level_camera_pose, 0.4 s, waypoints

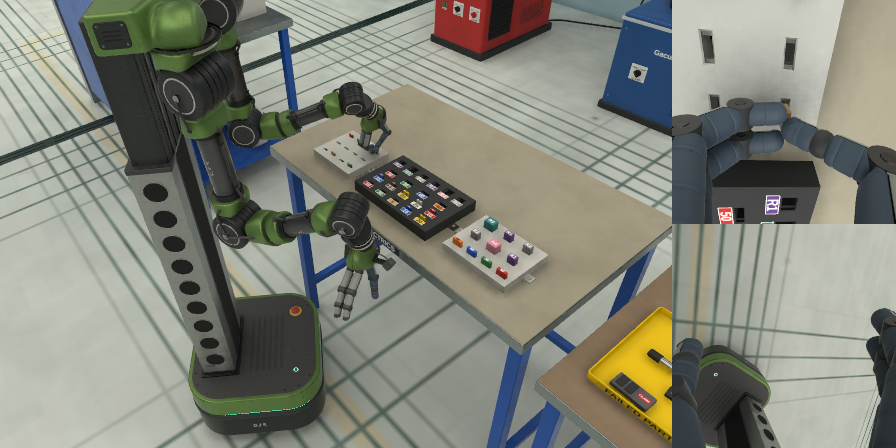R -15 1004 854, -12 89 -44, -52 -44 -73, 126, tips 0 -75 146, 12 74 147, -12 74 147. L 59 1040 1532, 5 100 4, 80 -7 60, 0, tips 0 7 129, 12 -7 131, -12 -7 130. Base. Camera 1080, -5 66 75, 100 7 0
R496751464488589456448456427126t500500500i500500500m500500500 L515760633505600504580493560000t500500500i500500500m500500500 B500500500

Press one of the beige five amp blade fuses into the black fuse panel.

L517751616509599507579488560000t500497499i500503499m500501500
